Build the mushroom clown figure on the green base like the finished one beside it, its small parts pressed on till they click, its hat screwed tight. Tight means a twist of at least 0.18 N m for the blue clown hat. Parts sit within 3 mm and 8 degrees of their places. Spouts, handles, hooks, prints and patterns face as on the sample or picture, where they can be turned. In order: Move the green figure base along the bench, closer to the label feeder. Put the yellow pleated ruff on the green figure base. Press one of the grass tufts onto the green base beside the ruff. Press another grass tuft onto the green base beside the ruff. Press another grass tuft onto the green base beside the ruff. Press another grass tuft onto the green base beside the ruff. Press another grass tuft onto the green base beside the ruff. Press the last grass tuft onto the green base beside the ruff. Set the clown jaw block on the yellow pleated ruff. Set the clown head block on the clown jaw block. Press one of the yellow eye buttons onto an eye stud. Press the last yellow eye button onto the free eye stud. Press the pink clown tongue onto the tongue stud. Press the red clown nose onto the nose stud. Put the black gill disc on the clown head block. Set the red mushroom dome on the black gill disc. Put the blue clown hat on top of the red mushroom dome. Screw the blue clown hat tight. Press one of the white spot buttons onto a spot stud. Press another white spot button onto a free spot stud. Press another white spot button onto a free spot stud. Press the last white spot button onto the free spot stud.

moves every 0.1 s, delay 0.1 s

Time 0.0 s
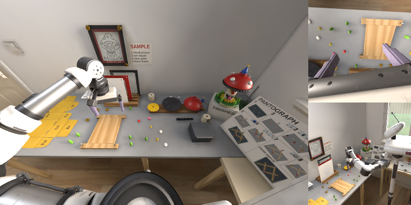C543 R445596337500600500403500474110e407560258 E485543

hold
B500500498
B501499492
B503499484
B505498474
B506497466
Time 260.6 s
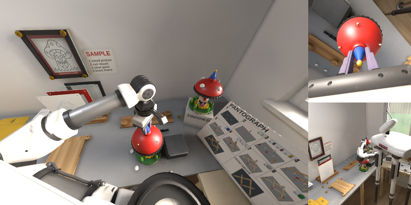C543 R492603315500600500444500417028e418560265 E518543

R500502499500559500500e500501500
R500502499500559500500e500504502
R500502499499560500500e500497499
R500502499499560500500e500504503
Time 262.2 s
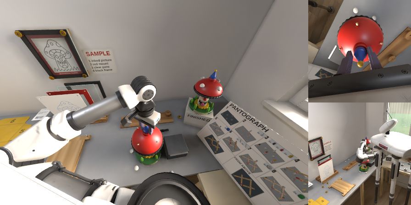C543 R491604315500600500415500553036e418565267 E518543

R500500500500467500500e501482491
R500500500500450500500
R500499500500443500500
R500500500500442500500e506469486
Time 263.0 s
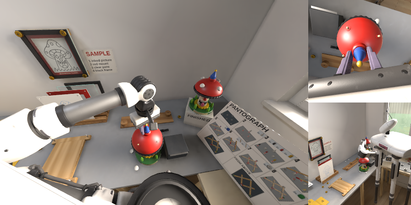C543 R492604315500600499424500435036e420547259 E518543

R500500500500442500500e500499498
R500500500500442500500e500502501
R500500500500442501500e500500501
R500500500500443501500e500500500
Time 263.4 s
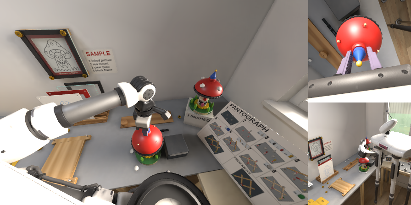C543 R491604315501600500494500400036e421546258 E518543

R500500501500443500500e500501500
R500500500500442500500e500498498
R500500500500442500500e499501500
R500500500500442501500e499500500
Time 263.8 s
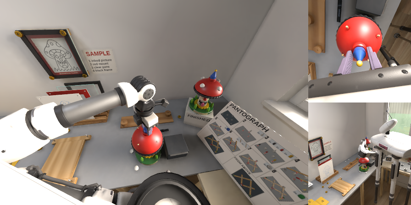C543 R492604315500600500567500425036e421546258 E518543

R500500500500442500500e500500499
R500500500500442500500e500501500
R500500500500442500500e501498499
R500500500500442501500e500500501
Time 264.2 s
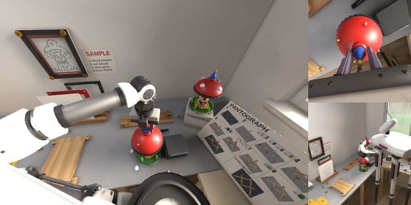C543 R491604315500600500600500495036e421546258 E518543

R499500500500442501500e498505502
R500500500500442500500e499503501
R500500500500442500500e499502501
R500500500500442500500e500500500
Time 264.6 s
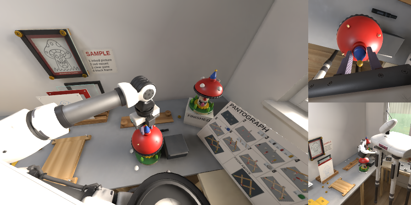C543 R491604315500600500573500568036e421547259 E518543

R500500500500443500500e501499500
R500500500500442500500e505487495
R500500500500442501500e504489497
R500500500500454501500e502494499
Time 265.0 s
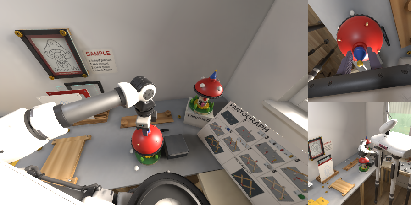C543 R491604315500600500503500600036e421545258 E518543

R500500500500475500500
hold
hold
hold
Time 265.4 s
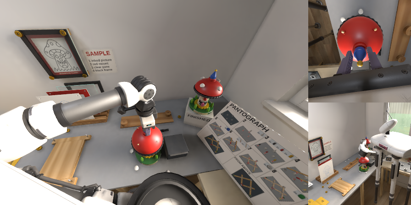C543 R491604315500600500471500596036e422544257 E518543

R500500500500501500463
hold
R500500500500500500500
hold
hold
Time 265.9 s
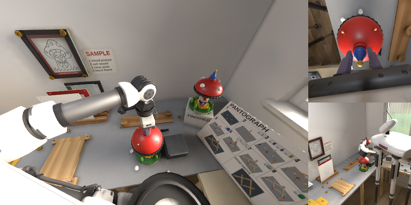C543 R491604315500600500472500596036e422544257 E518543

hold
R500500499500504500500
R500500499500522500500
R500500499500542500500
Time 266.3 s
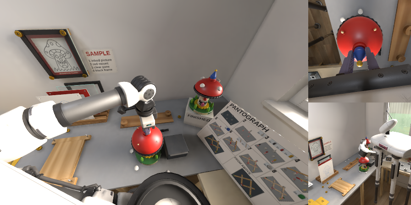C543 R491604315500600500473500596029e422544257 E518543

R501500499500554500500e492531514
R501500499499556500500
R501501499499557500500
R501501499500557499500e497521508
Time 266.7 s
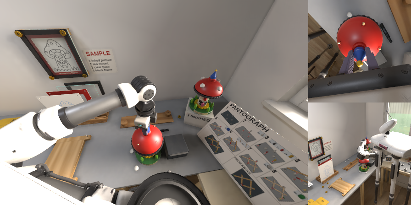C543 R491604315499600500535500594029e419554262 E518543

R501501499500558499500e498514504
R501501499499557500500e498504501
R501501499499557500500e499504502
R500501499499557500500e500501501
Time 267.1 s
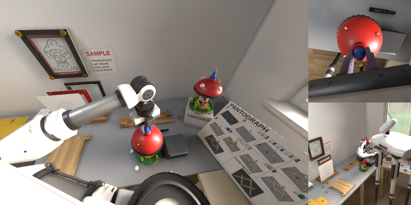C543 R491604315500600501591500542029e418560264 E518543

R500501499500558500500e499504500
R500501499500558500500e500498498
R501501499499557500500e499502501
R500501499499557500500e500498499
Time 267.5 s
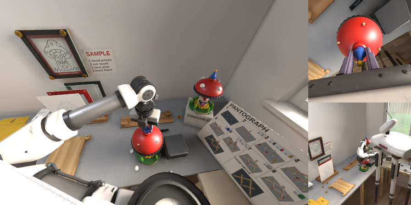C543 R491604315500600501594500467029e418560264 E518543

R500501499499557500500e499505502
R500501499499557500500e500499500
R500501499499557500500e500502502
R500501499500557500500e501497499
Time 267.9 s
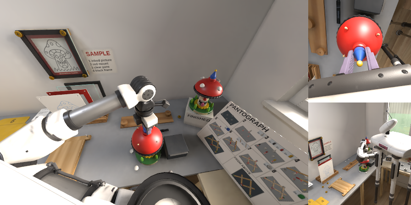C543 R491604315500600500544500410029e418560265 E518543

R500501499499557500500e500502502
R500501499499557500500e500500501
R500500499499557500500e500497499
R500501499499556499500e500499499
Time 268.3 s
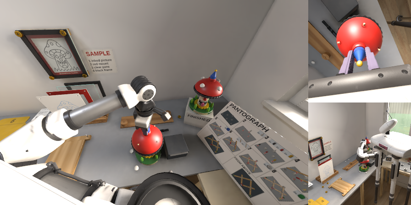C543 R491604315500600500478500403029e418560265 E518543

R500500499499556500500e500500501
R500500499500556500500e500503502
R500500499500557500500e500500500
R500500499500553500500e500501500
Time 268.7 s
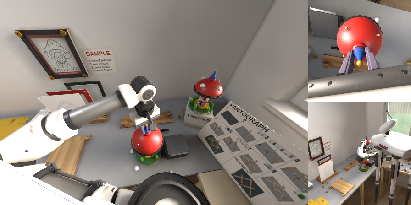C543 R491604315500600500411500454029e418560264 E518543

R500500499499535500500
R500500499499515500500
hold
R501500499500500500500
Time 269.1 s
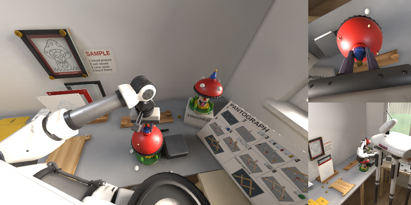C543 R491604315500600500400500502029e418561265 E518543

hold
R500500499500500500510
R500500499500500500508
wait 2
R500500500
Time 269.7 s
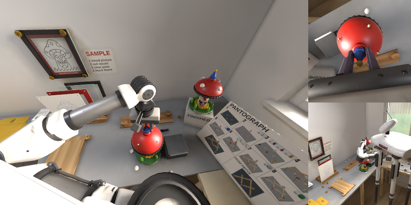C543 R491604315500600500400500504037e418561265 E518543

hold
R500500501500488500500
R500500500500467500500e502481491
R500500500500451500500
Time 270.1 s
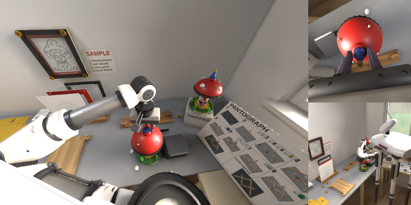C543 R491604315500600500400500499037e418561265 E518543

R500500500500445500500
R500500501500444500500
R500500500500443500500e506477490
R500499500500443500500e504486493
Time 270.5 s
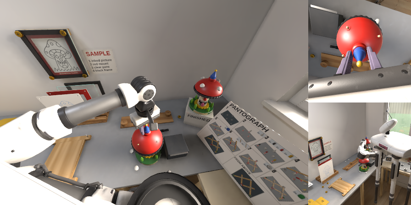C543 R491604315500600500425500434037e420550260 E518543

R500499500500444500500e500498498
R500500501500444500500e500499499
R500500500500444500500e500502501
R500500500500444500500e500502500
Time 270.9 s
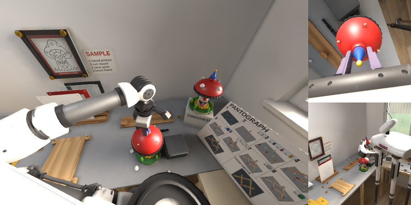C543 R491604315500600500493500400037e421547259 E518543

R500500500500444500500e500501500
R500500500500443500500e500502501
R500500500500443501500e500499500
R500500500500444501500e499502501
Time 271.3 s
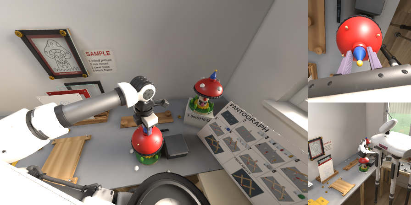C543 R491604315501600500564499424037e421547258 E518543

R500500500500444500500e500501500
R500500500501444500500e500500499
R500500500500443500500e501496498
R500500500500443500500e502496499
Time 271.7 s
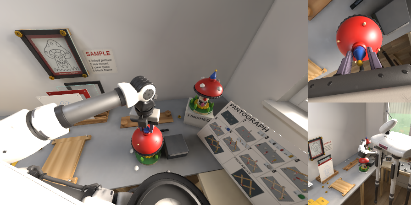C543 R491604315500600500600500490037e421547258 E518543

R500500500500444500500e501500501
R500500500500444501500e500498500
R500500500500444500500e500501501
R500500500500443500500e500500500
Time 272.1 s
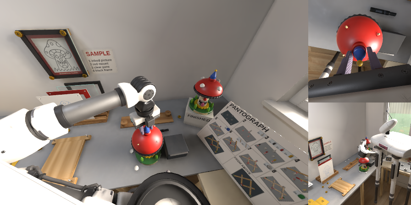C543 R491604315500600500578500563037e421546258 E518543

R500500500500443500500e500500500
R500499500500444501500e504489498
R500499500500444500500e503493498
R500500499500455500500e502495498
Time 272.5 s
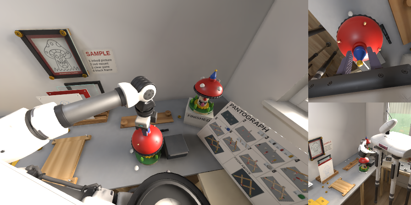C543 R492604315500600500512500599037e421545258 E518543

R500500500500475500500
R500500500
R500500500
hold
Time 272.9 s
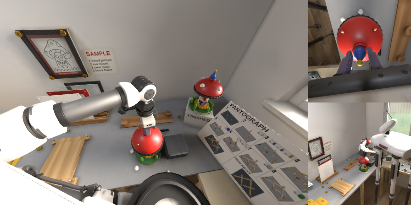C543 R491604315499600500471500596037e422543257 E518543

R500500500500501500463
R500500500
hold
hold
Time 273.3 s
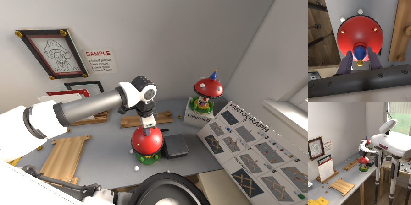C543 R491604315499600500472500596037e422543257 E518543

hold
hold
R500500499499503499500
R500500499499521499500
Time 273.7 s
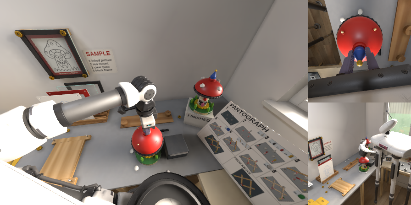C543 R491604315499600500472499596028e422543257 E518543

R500500499500541500500
R500500499500554500500e492531513
R500500499500557500500
R500500499500557500500
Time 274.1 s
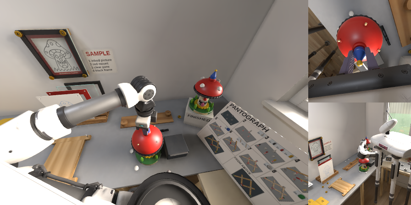C543 R491604315500600500526500597028e420550260 E518543

R500500499499557500500
R500500499499557500500e498513506
R500500499499557500500e499506503
R500500499500557500500e500499499
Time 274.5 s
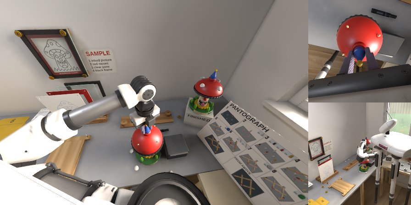C543 R491604315500600501586500551028e418560264 E518543

R500500499500558500500e501497499
R500500499500558500500e501499500
R500500499499557500500e500499500
R500500499499557500500e500503502
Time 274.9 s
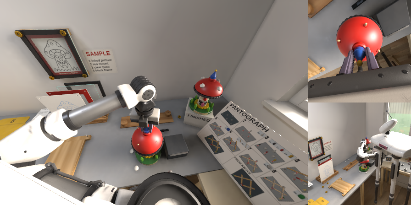C543 R491604315500600501597500476028e418560264 E518543

R501500499500557500500e500500500
R501500499500557500500e500503502
R501500499499557500500e500496500
R500501499499557500500e500502502
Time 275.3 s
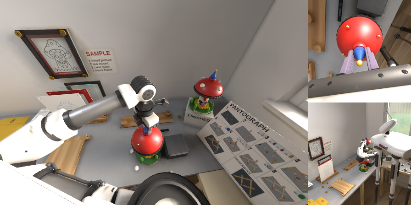C543 R492604315500600501552500415028e418560264 E518543

R500501499499557500500e500499500
R500500499499557499500e500501500
R501500499499557499500e501496499
R501500499499556500500e499502502
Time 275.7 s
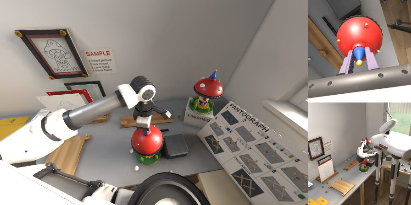C543 R491604315500600500487500401028e418560264 E518543

R500500499500556500500e500500500
R500500499500557500500e500503502
R500500499500557500500e501500501
R500500499499557500500e501496500
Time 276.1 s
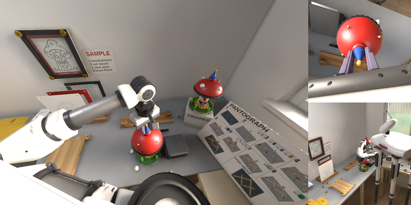C543 R491604315500600500416500446028e418561264 E518543

R501500499499553500500e500497500
R500500499500535500500
hold
hold
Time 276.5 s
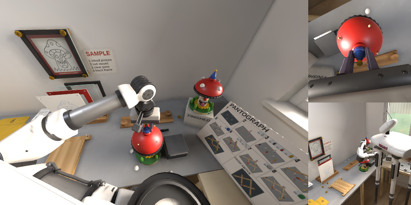C543 R491604315500600500400500503028e418560264 E518543

hold
R501500499499500500510
R501500499500500500509
hold
hold
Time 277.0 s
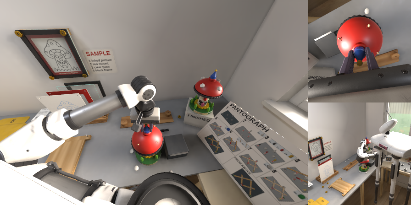C543 R491604315500600500400500503028e418561265 E518543

hold
hold
R500500500500488500500
R500500500500468500500e503481492
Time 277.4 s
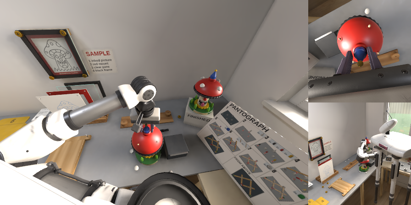C543 R492604315500600500400500503037e418561265 E518543

R499500500500451500500
R499500500500444500500
R500500501500443500500e507470487
R501500501500444500500e505482494
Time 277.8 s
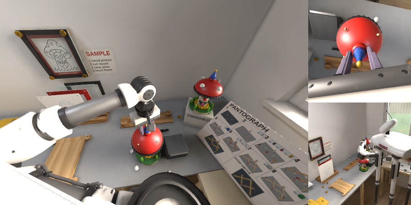C543 R491604315500600500414500449037e419552261 E518543

R500500500500444500500e503490496
R500500500500444500500e499502500
R500500500500444500500e499501499
R500499500500444500500e500501499
